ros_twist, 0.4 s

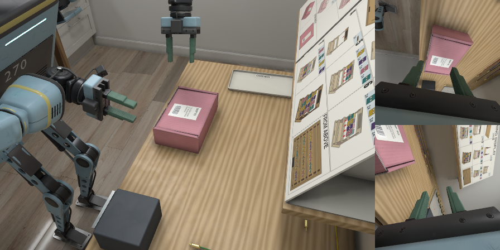R 536 -118 179, 98 -2 -21, 21 0 98, 40. L 576 149 186, 11 -40 -91, 99 5 10, 59. Base. Camera 879 -624 682, -26 68 -69, 95 32 -3

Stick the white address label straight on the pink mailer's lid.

finished: true
